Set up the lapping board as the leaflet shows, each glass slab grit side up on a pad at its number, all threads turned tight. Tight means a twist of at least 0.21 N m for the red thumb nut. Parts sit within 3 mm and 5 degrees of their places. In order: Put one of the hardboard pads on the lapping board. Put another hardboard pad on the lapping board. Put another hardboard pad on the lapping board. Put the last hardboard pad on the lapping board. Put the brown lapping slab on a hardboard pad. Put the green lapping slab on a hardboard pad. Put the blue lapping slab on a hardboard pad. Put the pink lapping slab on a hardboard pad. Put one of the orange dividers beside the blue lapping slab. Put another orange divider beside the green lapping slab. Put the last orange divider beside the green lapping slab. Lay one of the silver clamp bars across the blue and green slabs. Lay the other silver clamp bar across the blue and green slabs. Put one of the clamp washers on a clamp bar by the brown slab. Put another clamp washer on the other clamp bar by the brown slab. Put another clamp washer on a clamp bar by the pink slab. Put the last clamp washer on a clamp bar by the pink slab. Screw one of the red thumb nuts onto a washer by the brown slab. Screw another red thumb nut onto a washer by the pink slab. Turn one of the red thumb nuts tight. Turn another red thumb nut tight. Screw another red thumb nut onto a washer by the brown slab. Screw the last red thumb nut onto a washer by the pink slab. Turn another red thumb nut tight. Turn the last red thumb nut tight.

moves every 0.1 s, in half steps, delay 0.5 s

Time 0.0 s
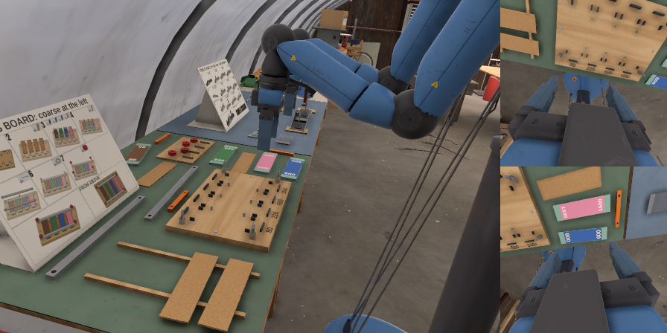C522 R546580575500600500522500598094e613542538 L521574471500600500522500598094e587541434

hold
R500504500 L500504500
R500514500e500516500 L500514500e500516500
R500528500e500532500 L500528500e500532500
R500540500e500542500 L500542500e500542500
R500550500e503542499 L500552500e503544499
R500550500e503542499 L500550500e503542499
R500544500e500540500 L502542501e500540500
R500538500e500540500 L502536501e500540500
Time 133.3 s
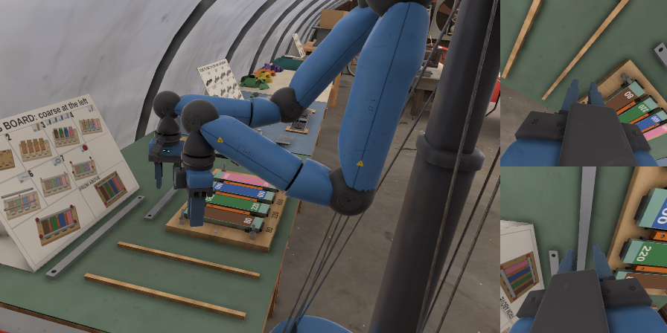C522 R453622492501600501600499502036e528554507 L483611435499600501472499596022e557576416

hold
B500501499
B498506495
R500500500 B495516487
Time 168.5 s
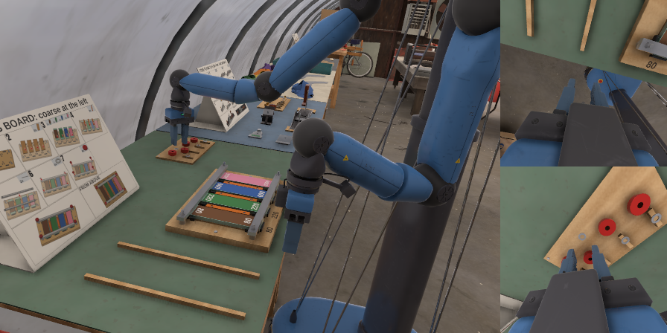C522 R449623592500600500580500560032e524557564 L534611418495600499518502598032e609580440

R500500500
hold
hold
hold
R494504506
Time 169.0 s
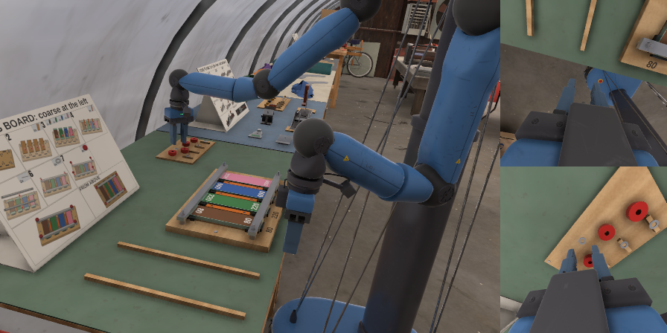C522 R449623592500600500579500561032e523556565 L534611418495600499518502598032e609580440

R488512514
R490522515
R494532510
R497528505
R499516502
R500506500
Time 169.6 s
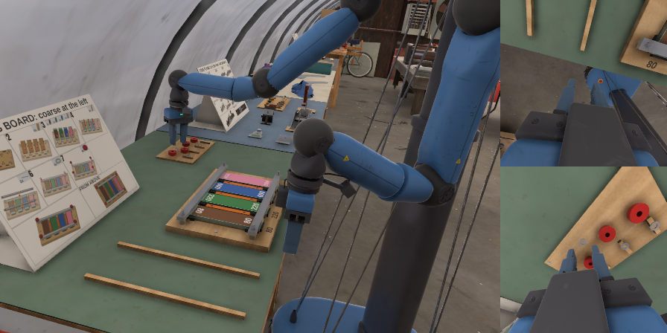C522 R447624594500600500579500561032e521554566 L534611418495600499518502598032e609580440

R500504500500500500468
hold
hold
hold
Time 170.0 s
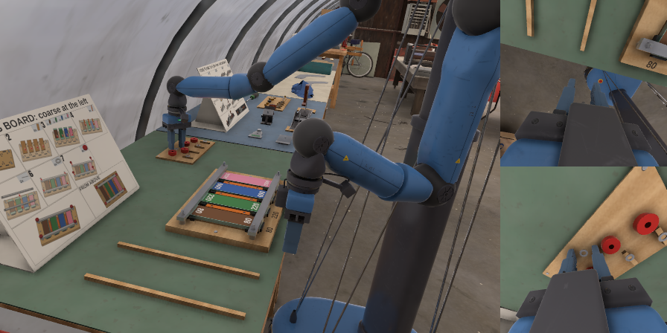C522 R447630595500600500579500561032e519551567 L534611418495600499518502598032e609580440

hold
hold
hold
hold
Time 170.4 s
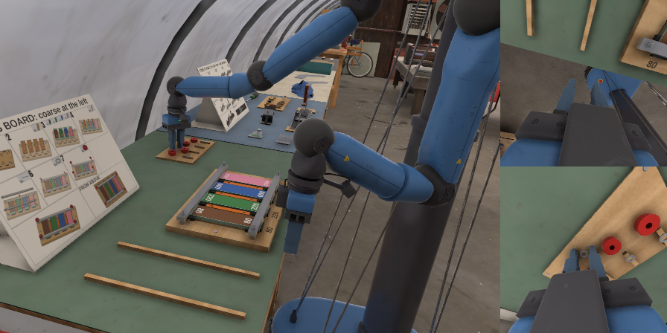C522 R446630595500600500579500561014e518550568 L534611418495600499518502598032e609580440

hold
hold
R500490500
R501474498
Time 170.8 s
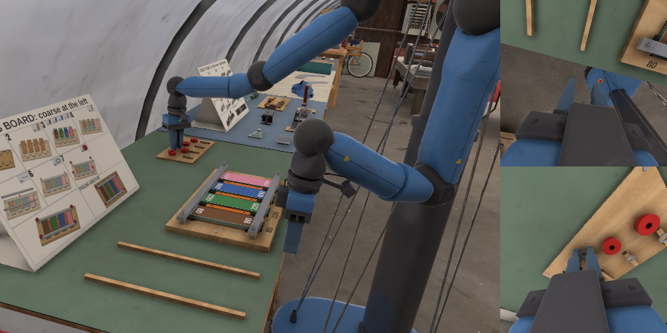C522 R446630595500600500579500561014e518550568 L534611418495600499518502598032e609580440

R502444492
R504422477500498500500
R511424442500494500500
R518438409500492500500
R521464388501492498500
R522488377499492497500
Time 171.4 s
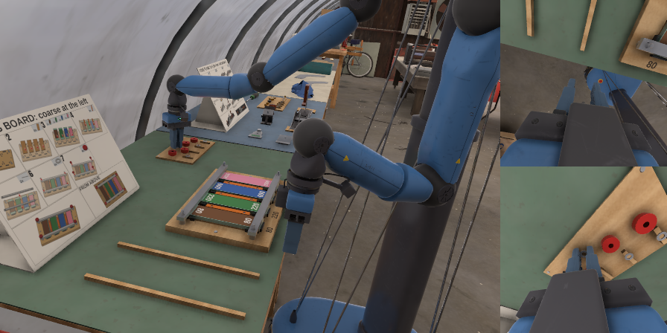C522 R447626595500600500579500561014e521553566 L533611418495600499518502598032e609580439

R524500374498490499500
R525500377498490499500
R525500377498492499500
R523500376498492499500
